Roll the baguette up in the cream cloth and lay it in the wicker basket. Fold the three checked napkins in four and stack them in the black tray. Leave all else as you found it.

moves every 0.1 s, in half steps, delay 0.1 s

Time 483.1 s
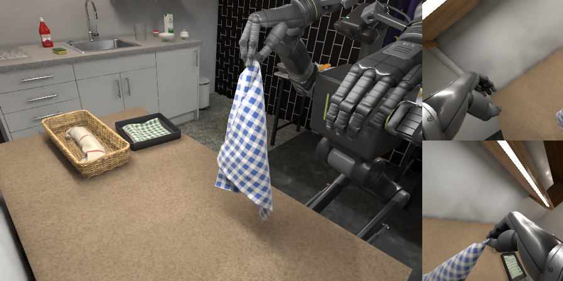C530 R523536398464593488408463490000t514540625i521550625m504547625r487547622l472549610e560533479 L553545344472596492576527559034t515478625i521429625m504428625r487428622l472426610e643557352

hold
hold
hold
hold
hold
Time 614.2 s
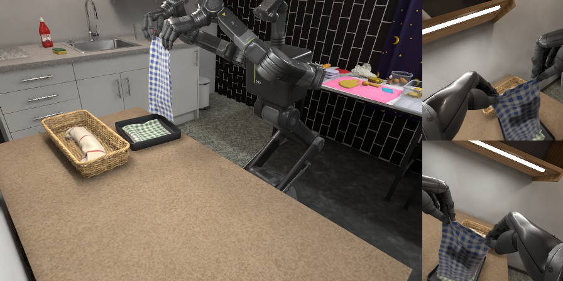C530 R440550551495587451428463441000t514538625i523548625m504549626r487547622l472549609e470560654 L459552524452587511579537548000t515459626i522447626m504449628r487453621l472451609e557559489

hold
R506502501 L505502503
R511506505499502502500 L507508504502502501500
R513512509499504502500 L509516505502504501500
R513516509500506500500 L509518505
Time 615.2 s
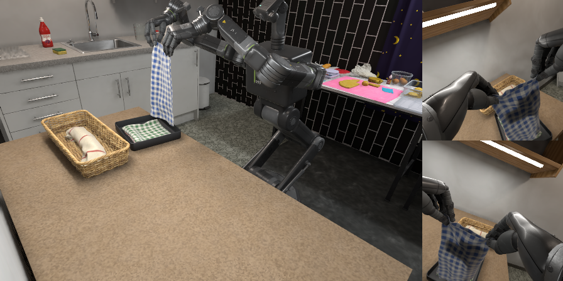C530 R441557552492587452426463444000t514538625i523548625m504549626r487547622l472549609e471563658 L459559525453587513581537545000t515459626i522447626m504449628r487453621l472451609e557564487

R487516486 L486516488
R481512484 L483514485
R480510483 L482512482
R481508481 L482510482
R481510484 L482510482
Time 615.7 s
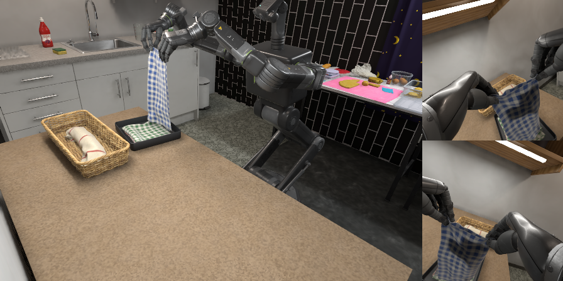C530 R437561549492587452426463445000t514538625i523548625m504549626r487547622l472549609e470565656 L455563522453587514581537545000t515459626i522447626m504449628r487453621l472451609e557568486

R481510484 L483510485
R481510484499500502500 L483510485
R481508484 L483510485499498502500
R481508484e496498487 L481510484e495502504
R483510485500498500500 L481510484500498500500
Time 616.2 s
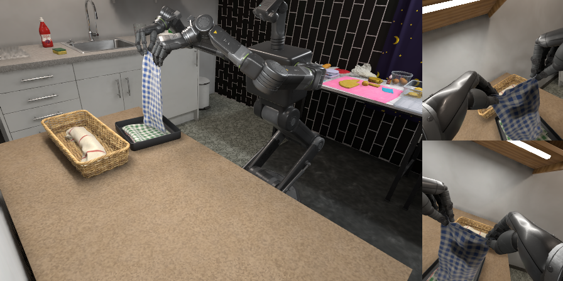C530 R431564545492587452426462445000t514538625i523548625m504549626r487547622l472549609e468566652 L450566518453587513581537545000t515459626i522447626m504449628r487453621l472451609e555570487

R483510485 L483510485
R483512485 L485512486
R481512484 L484514483
R482512482 L484512483
R484512483 L483512485500498500500
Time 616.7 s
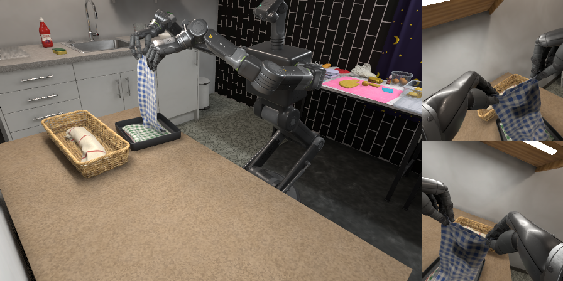C530 R426568541493587452426463444000t514538625i523548625m504549626r487547622l472549609e467566649 L445570514453587513581537546000t515459626i522447626m504449628r487453621l472451609e554571489

R483514485499498502500 L485514486
R484512487 L485514486
R486510488 L487512486
R490508488 L488510489
R493508492 L493508492
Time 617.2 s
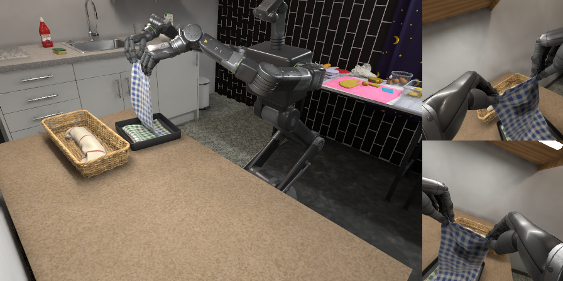C530 R421572537493587451427462443000t514538625i523548625m504549626r487547622l472549609e466568645 L440574510453587513581537546000t515459626i522447626m504449628r487453621l472451609e552572491

R496504494 L496504494499498502500
R499500497
hold
hold
hold
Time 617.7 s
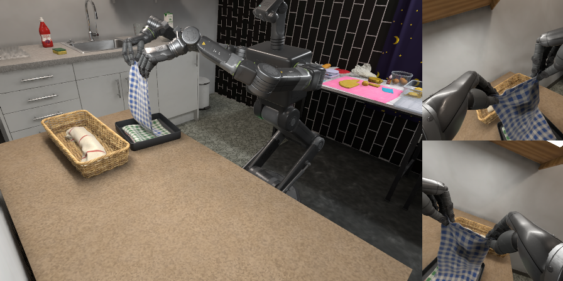C530 R420573536493587451427462443000t514538625i523548625m504549626r487547622l472549609e466569644 L438575509452587512580538547000t515459626i522447626m504449628r487453621l472451609e551573491

hold
hold
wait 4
R506496501 L506498501
R510498503 L509496505
R514498507503500499500 L514496507
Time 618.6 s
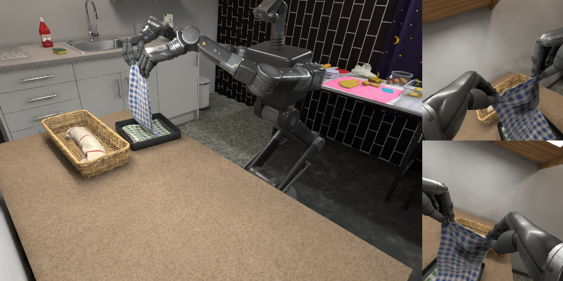C530 R420573536493587451427462443000t514538625i523548625m504549626r487547622l472549609e466569644 L438575509452587512580538547000t515459626i522447626m504449628r487453621l472451609e551573491

R518498509 L518494509500502500500
R520496510 L520496510
R520496510 L520496510
R520496510 L520496510
R520498513 L520494510
